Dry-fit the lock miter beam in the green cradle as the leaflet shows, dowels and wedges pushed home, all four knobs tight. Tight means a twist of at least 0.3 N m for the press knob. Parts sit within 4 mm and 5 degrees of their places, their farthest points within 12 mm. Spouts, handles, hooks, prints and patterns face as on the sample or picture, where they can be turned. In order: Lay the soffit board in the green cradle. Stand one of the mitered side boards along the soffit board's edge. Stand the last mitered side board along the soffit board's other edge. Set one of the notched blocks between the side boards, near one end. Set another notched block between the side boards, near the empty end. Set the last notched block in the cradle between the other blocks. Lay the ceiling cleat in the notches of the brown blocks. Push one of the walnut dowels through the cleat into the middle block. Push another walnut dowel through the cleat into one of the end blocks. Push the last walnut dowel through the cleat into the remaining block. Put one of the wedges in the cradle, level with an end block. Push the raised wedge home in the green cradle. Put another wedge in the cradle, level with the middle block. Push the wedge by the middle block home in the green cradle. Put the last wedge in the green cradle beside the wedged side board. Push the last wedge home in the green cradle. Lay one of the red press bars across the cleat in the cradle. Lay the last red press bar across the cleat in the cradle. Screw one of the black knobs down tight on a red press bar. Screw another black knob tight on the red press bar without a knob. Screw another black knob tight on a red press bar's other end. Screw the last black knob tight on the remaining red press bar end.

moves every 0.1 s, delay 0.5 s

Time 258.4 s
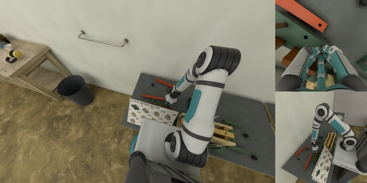C560 R573719342499600500582500442005t500490646i510496646m506509646r494509646l490497647e566560312

R508468494
R517464487
R525464480
R531467474
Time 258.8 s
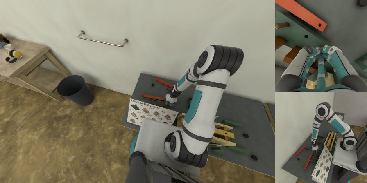C560 R574715342500600500582500442005t500490645i510496646m506509646r494509646l490497647e566556309

R534472472500501500500
R536476471
R537478470
R538480470r522468464l538511462
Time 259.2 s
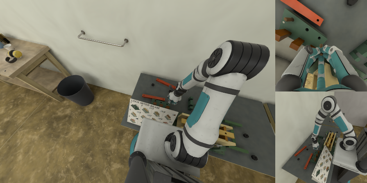C560 R580701337499600500582501442005t500490645i510496646m506509646r494509646l490497647e567546296

R538481469
R539483469
R539484469
R539484469
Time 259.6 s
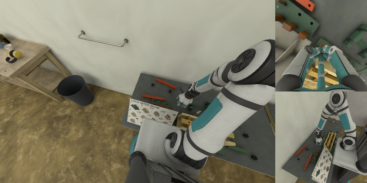C560 R595690326499600501581501442005t500490645i510496646m506509646r494509646l490497647e571538282

R539485469
R539486468
R540487468
R540487469
